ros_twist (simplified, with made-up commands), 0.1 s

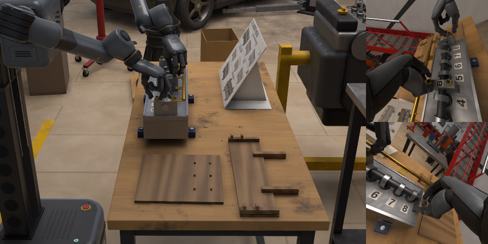R 519 -269 189, 7 -1 -100, 99 -11 7, 20, tips 17 28 124, 25 65 124, 6 65 125, -13 40 66. L 575 -59 193, 4 -6 -100, -54 84 -7, 19, tips 17 -29 124, 25 -65 125, 6 -65 124, -13 -40 66. Base. Camera 618 -1826 865, 0 89 -45, 100 1 0

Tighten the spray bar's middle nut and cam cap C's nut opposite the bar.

right_twist: {linear: {x: 0.000, y: 0.005, z: 0.005}, angular: {x: -0.05, y: 0.00, z: 0.98}}
right_gripper: {position: 0.020}
right_thumb: {thumb_x: 0.000, thumb_y: 0.000, thumb_z: 0.000}
right_index: {index_x: 0.000, index_y: 0.000, index_z: 0.000}
right_middle: {middle_x: 0.000, middle_y: 0.000, middle_z: 0.000}
right_ring: {ring_x: 0.000, ring_y: 0.000, ring_z: 0.000}
left_twist: {linear: {x: 0.000, y: 0.000, z: 0.000}, angular: {x: -0.01, y: 0.01, z: 0.98}}
left_gripper: {position: 0.019}
left_thumb: {thumb_x: 0.000, thumb_y: 0.000, thumb_z: 0.000}
left_index: {index_x: 0.000, index_y: 0.000, index_z: 0.000}
left_middle: {middle_x: 0.000, middle_y: 0.000, middle_z: 0.000}
left_ring: {ring_x: 0.000, ring_y: 0.000, ring_z: 0.000}
cmd_vel: {linear: {x: 0.000, y: 0.000}, angular: {z: 0.00}}
